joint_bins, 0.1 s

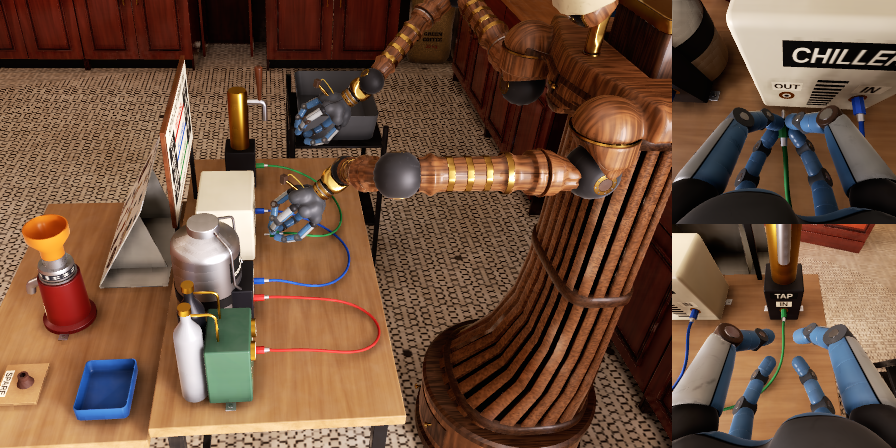R joints 81 111 -119 124 22 -30 -131, 697 -488 189, 76 -1 -64, -46 -70 -54, 44, tips 0 -32 179, 32 0 179, 0 32 179, -32 0 179. L joints 5 93 -120 93 42 -69 -114, 803 -98 74, 71 4 -70, 53 -69 50, 15, tips 0 16 175, 13 0 173, 4 -19 176, -18 5 176. Torso joints 296. Base. Camera 813 1415 1216, -10 -80 -59, -99 10 4

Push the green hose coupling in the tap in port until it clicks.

128 128 128 128 128 128 128 57 128 128 128 128 128 128 128 128 128 128 128 128 129 128 128 127 128 131 125 1 128 128 128 128 128 128 128 128 128 128 128 128 128 128 128 128
